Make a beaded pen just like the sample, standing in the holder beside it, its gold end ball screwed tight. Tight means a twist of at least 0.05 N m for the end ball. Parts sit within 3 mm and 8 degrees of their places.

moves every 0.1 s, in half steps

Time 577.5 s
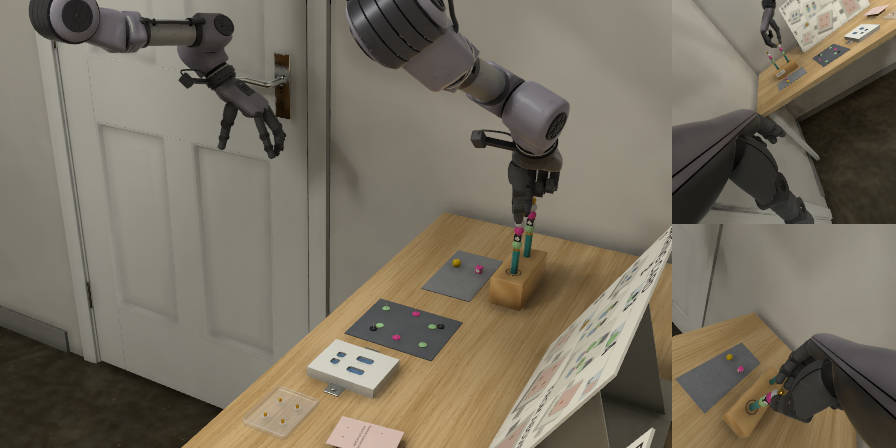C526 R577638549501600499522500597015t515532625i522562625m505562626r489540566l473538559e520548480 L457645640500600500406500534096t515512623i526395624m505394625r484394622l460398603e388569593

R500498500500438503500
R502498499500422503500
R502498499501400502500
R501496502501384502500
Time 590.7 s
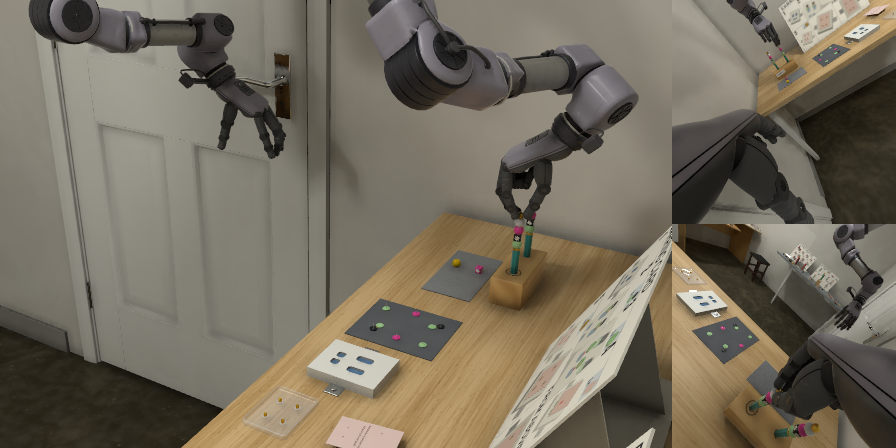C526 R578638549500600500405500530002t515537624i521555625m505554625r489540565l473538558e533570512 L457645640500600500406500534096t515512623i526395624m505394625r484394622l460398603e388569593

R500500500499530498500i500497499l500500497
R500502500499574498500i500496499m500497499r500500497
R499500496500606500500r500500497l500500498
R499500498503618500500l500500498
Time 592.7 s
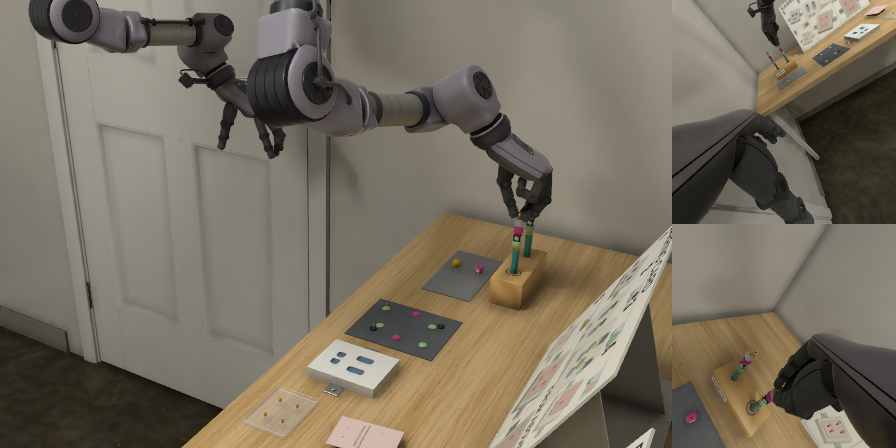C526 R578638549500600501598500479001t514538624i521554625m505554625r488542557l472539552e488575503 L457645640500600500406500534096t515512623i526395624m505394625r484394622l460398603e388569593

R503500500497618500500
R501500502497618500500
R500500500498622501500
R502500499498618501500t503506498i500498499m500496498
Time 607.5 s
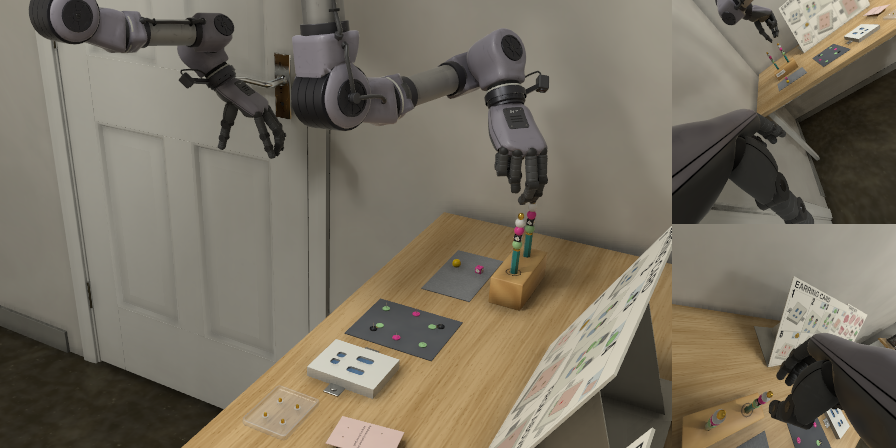C526 R578629550500600500528500404029t515525624i522569625m505569625r489540566l473538559e500587533 L457645640500600500406500534096t515512623i526395624m505394625r484394622l460398603e388569593

R499476498500450500500
R499474498500448500500
R499470498500446500500
R499468498500448500500
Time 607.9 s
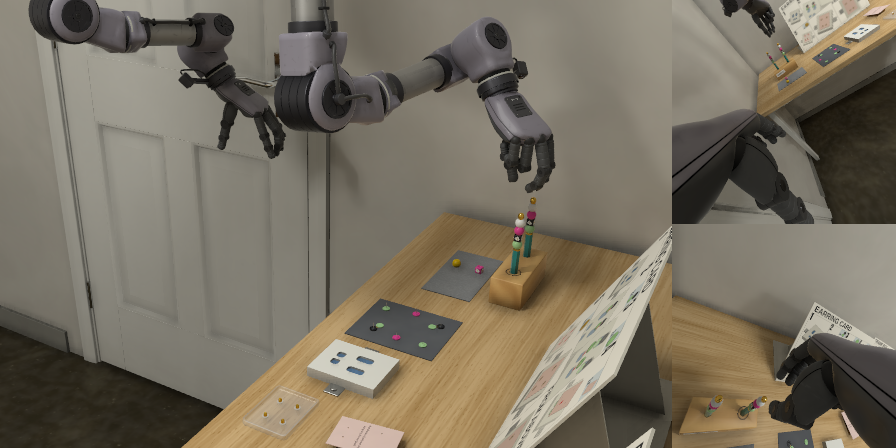C526 R578623549500600499560500420029t515525624i522569625m505569625r489540566l473538559e495585525 L457645640500600500406500534096t515512623i526395624m505394625r484394622l460398603e388569593

R499468498500446500500
R502470499500448500500
R502470499500448500500
R500468497500450500500
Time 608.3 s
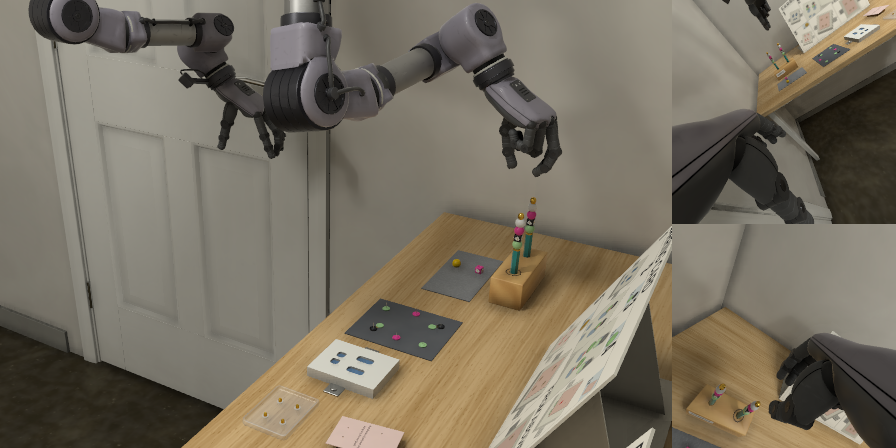C526 R578618549500600499583499444029t515525624i522569625m505569625r489540566l473538559e493580512 L457645640500600499406500534096t515512623i526395624m505394625r484394622l460398603e388569593

R499468498503450500500
R500470500503450500500
R500474500500458500500
R500482500500470500500
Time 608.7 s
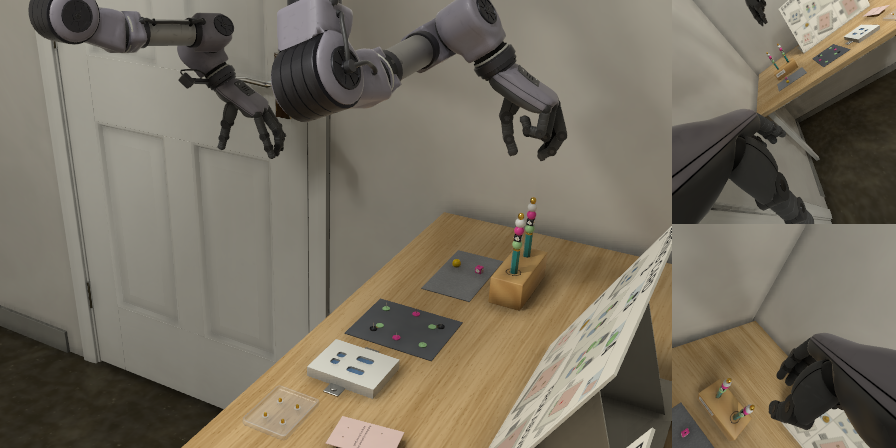C526 R578611549500600499597499476029t515525624i522569625m505569625r489540566l473538559e498569494 L457645640500600499406500534096t515512623i526395624m505394625r484394622l460398603e388569593

R498490501501482502500
hold
hold
hold
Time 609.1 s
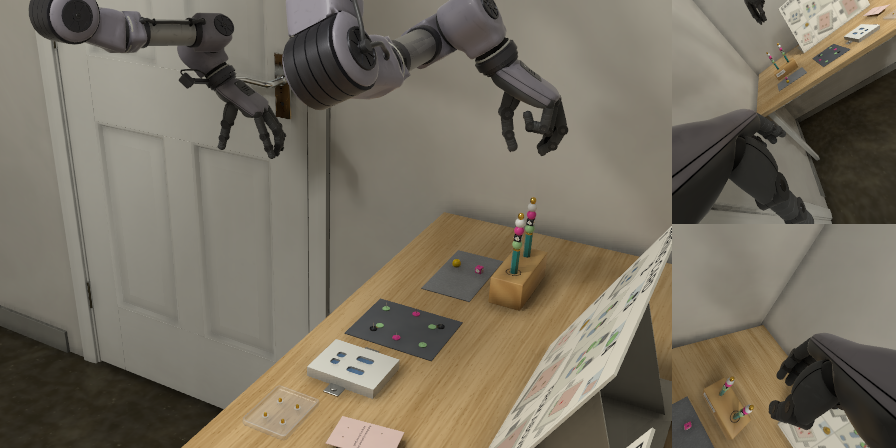C526 R577609549500600500599500487029t515525624i522569625m505569625r489540566l473538559e501563488 L457645640500600500406500534096t515512623i526395624m505394625r484394622l460398603e388569593

hold
R502500499
hold
hold
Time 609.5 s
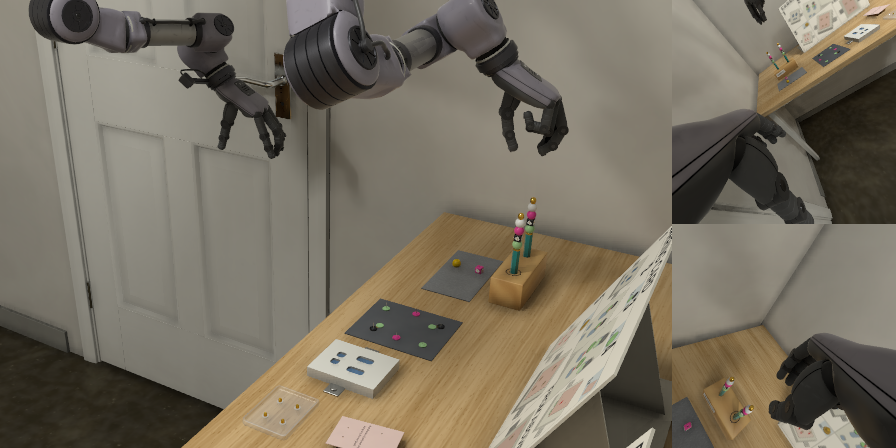C526 R578609549500600500599500487029t515525624i522569625m505569625r489540566l473538559e501563488 L457645640500600500406500534096t515512623i526395624m505394625r484394622l460398603e388569593

hold
hold
hold
hold
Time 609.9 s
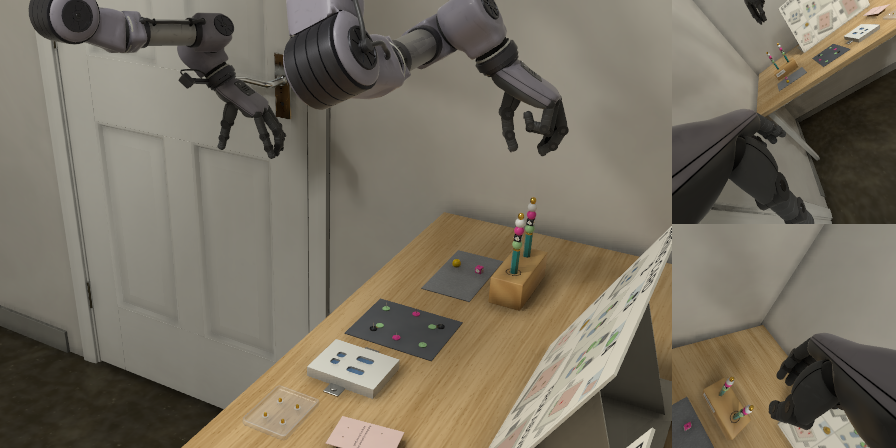C526 R578610549500600500599500487029t515525624i522569625m505569625r489540566l473538559e501563488 L457645640500600500406500534096t515512623i526395624m505394625r484394622l460398603e388569593

hold
hold
hold
hold
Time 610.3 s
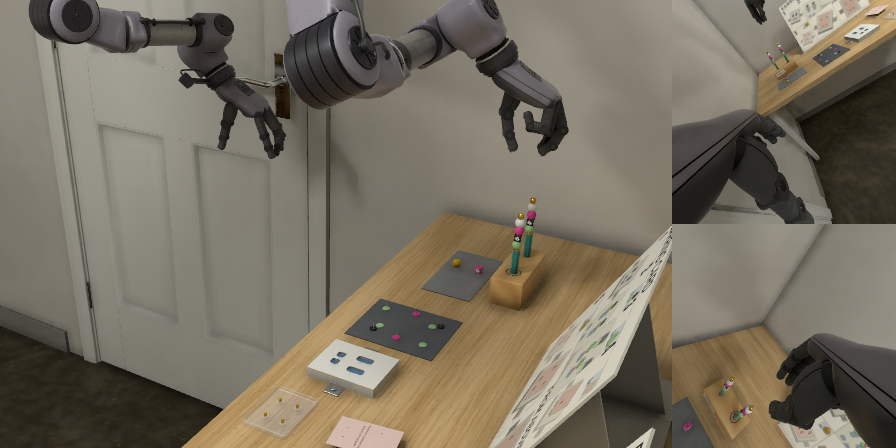C526 R578610549500600500599500487029t515525624i522569625m505569625r489540566l473538559e501563488 L457645640500600500406500534096t515512623i526395624m505394625r484394622l460398603e388569593

done
